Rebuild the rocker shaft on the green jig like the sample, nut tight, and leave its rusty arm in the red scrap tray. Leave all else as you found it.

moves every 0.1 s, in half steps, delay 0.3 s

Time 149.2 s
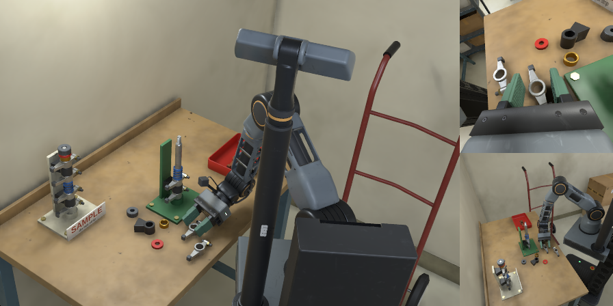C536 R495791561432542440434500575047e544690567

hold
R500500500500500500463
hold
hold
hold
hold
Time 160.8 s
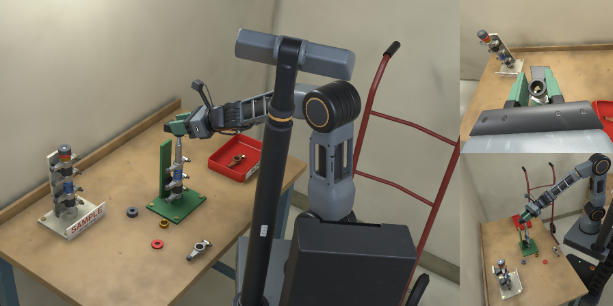C536 R479725594416542533536500593031e568658524

R501544498
R500552500
R499560502
R500558500
R500546500
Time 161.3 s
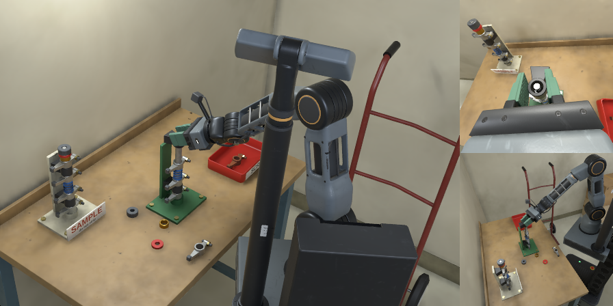C536 R479738594416543533536500593031e562660530

R500528500
R500512500
hold
R500502500500500500500
hold
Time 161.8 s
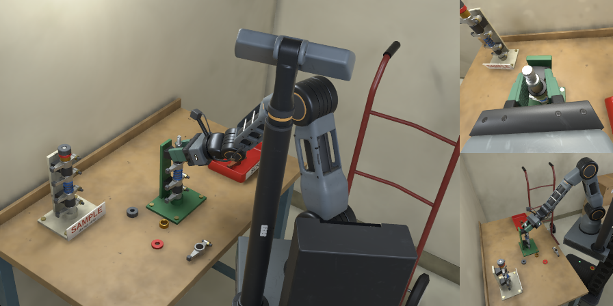C536 R479748594416542533536500593031e558663535

hold
R500504500500500500517
hold
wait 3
R498498499
hold
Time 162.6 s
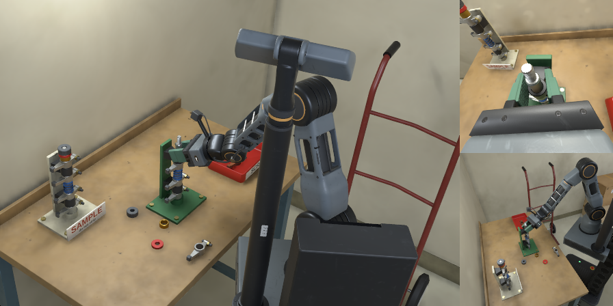C536 R479749594416542533536500593039e557663536

hold
hold
R524490491
R544482480500498500500
R549486464500488500500
R539500453498476499500
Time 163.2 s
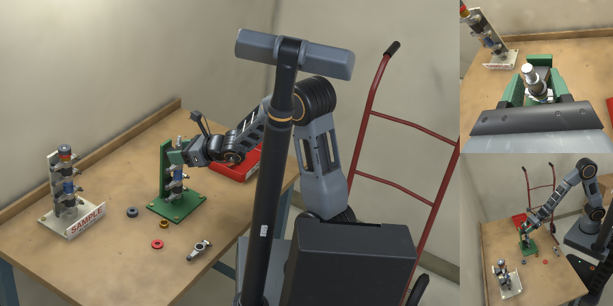C536 R479748594415542533536500593048e559662534

R530514446498468499500
R524522440500464500500
R520530435500462500500
R517536436500460500500
R514538436500460500500
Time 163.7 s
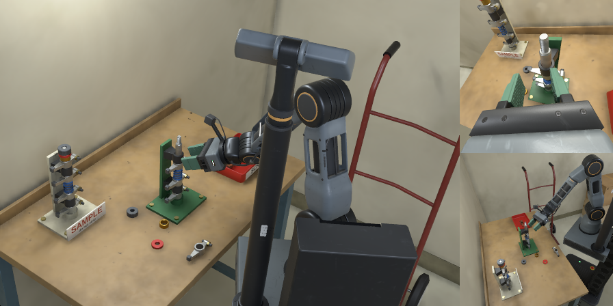C536 R491748581410542514516500599048e565660531

R513540438497462501500
R510542439498462499500
R510540439500462500500
R512540440500460500500
R513542443500460500500
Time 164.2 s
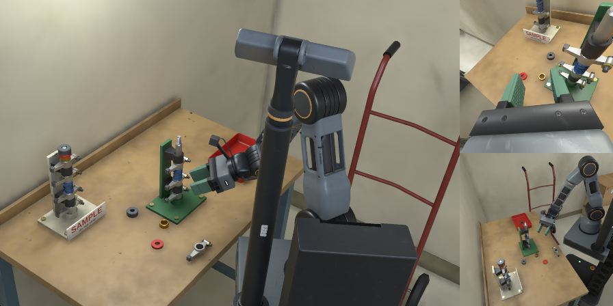C536 R495759564411542483481500598048e561663538

R512544444500462500500
R512546444500462500500
R512546449500464500500
R511544458498468499500
R508544470498478499500
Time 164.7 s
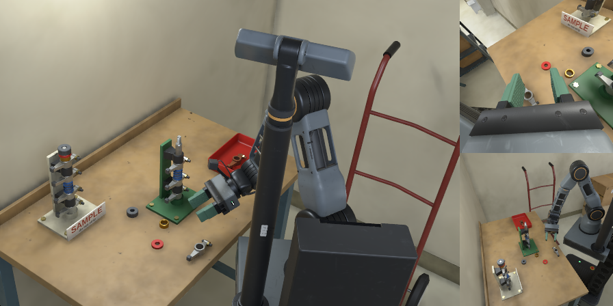C536 R498770548423542453448500585048e553670548

R503540483500486500500
R501524494
R501508498
hold
hold
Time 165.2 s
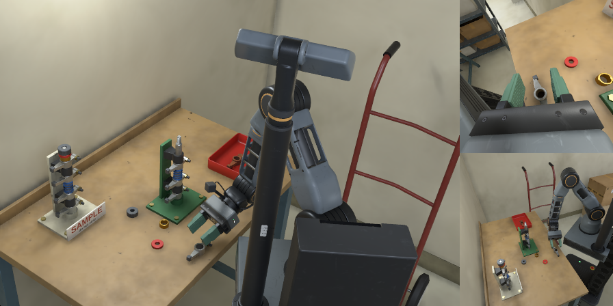C536 R499781541433542439433500574048e546677555

R499522502
R502544501
R501548503
R500538500
R500522500
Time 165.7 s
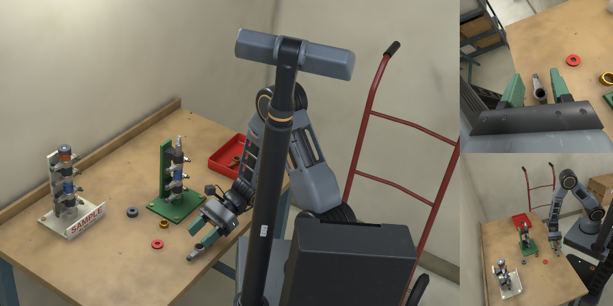C536 R500785541433542439433500574048e544681558

hold
hold
R500498500500500500460
R500500500500500500460
R500500500500500500460
